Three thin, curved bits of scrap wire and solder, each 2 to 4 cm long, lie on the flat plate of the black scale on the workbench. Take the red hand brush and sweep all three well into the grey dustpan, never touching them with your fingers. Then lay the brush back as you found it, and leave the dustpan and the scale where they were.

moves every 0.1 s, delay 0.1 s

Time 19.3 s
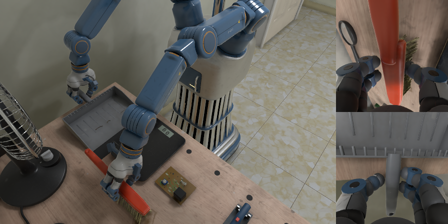C548 R412667421487598483434479428026t500475616i516524617m485524617e468576477 L462667325471584455557553563039t500531615i515470617m484468617e519604413

Lm500500501
hold
hold
hold
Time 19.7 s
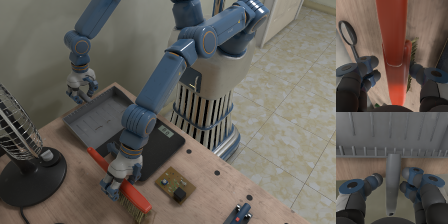C548 R412667421487598483434479428030t500473616i516526618m485525617e468576477 L462667325471584455557553563044t500534615i515468617m484468617e519604413

Lt500496501i500503501m500504500
Lt500498500i500501500m500502499
L500499500t500494498i500505499m500505498
Lt500490496i500508497m500509497
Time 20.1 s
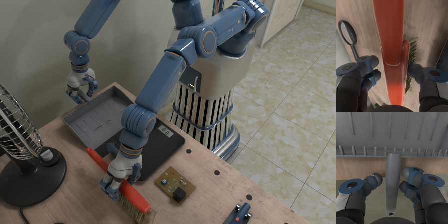C548 R412667421487598483434479428030t500473616i516526618m485525617e468576477 L462667325471584455557553563041t500532616i515469617m484469617e519604413

Li500508498
Lt500502501i500499501m500499501
Lt500500501i500500501m501500500
L500499500t500496499i500503499m501503499
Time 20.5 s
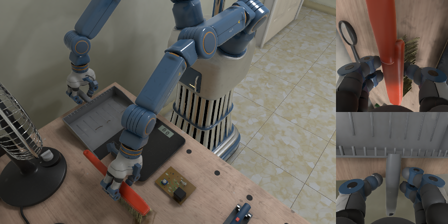C548 R412667421487598483434479428030t500473616i516526618m485525617e468576477 L462667325471584455557553563032t500527614i515473616m484473616e519604413

hold
L500500500i500504499m500505499
Lt500497500i500503500m500504500
Lt500499500i500502500m500503500
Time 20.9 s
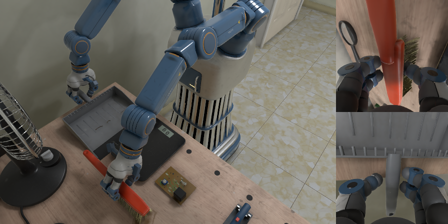C548 R412667421487598483434479428030t500473616i516526618m485525617e468576477 L462667325471584455557553563031t500527614i515474616m485473616e520605413

Li500501500m500501500
Lt500499500
Lt500499500i500500499m500500499
Lt500501500i500499500m500499500
Lt500502500i500498500m500498500
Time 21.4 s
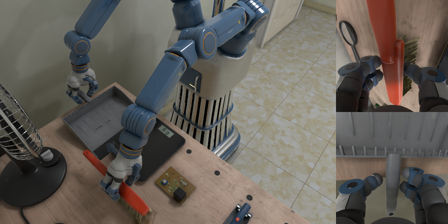C548 R412667421487598483434479428030t500473616i516526618m485525617e468576477 L462667325471584455557553563033t500528615i515473617m485472617e520605413

Lt500503500i500498500m500498500
Lt500503500i500497500m500497500
Lt500503500i500496500m500497500
Lt500504500i500496500m500497500
hold
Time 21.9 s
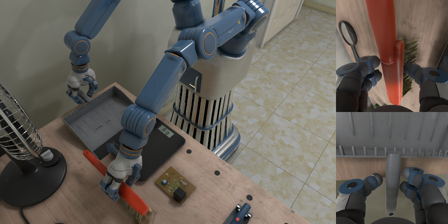C548 R412667421487598483434479428030t500473616i516526618m485525617e468576477 L462667325471584455557553563038t500531615i515470617m485469617e520605413

Lt500503501m500498500
hold
hold
R502488503t500494500i500506500m500506500 L504489505t500506500i500493500m500494500
R504475505t500489500i500511500m500512500e508483505 L508478511t500510500i500489500m500490500
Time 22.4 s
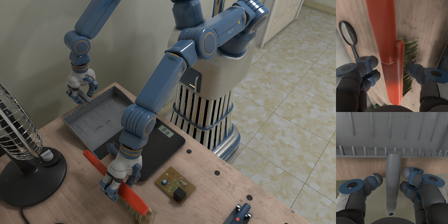C548 R412667421487598483434479428030t500473616i516526618m485525617e468576477 L462667325471584455557553563045t500535616i515467617m485467617e520605413

R506464507t500484500i500516500m500517500e511477508 L511467518t500510500
R506458508t500487500i500514500e511474511 L513463521m500493500
R506455508t500491500e511474513 L514461521e504452521
R506457507e511477513 L514463520e505459521
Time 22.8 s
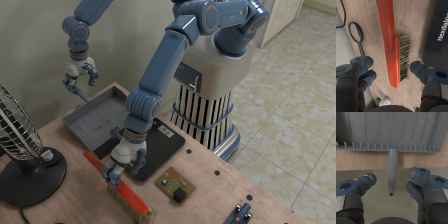C548 R414653423487598483434479428056t500460616i516538618m485539618e472567480 L466654331470584454557554562063t500544616i515458617m485459617e520584419

R505466506e508483511 L511470516
R503475505e506488508 L508478511
R502487502m500501500 L504490506
hold
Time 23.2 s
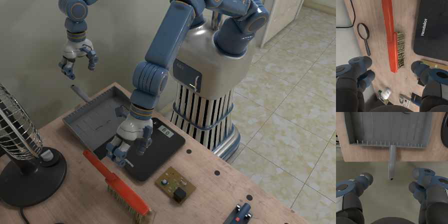C548 R416638426487598483434479428065t500455616i516543618m485543618e476558485 L471641339470584455557554562066t500545616i515457617m485457617e522569427

hold
L500499500
hold
hold
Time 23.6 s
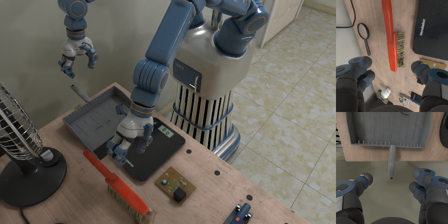C548 R416637426487598483434479428065t500455616i516543618m485543618e476558486 L471641339471584455557553563066t500545616i515457617m485457617e522569427

hold
hold
hold
hold
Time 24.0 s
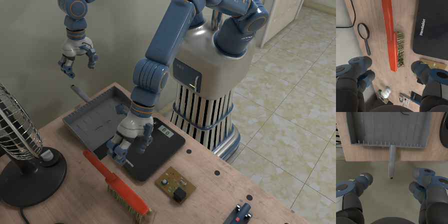C548 R416637426487598483434479428065t500455616i516543618m485543618e476558486 L471640339471584455557553563066t500545616i515457617m485457617e522569427

hold
hold
hold
hold
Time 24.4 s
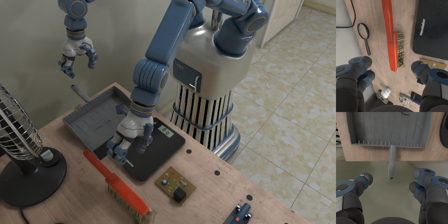C548 R416637426487598483434479428065t500455616i516543618m485543618e476558486 L471640339471584455557553563066t500545616i515457617m485457617e522569427

done
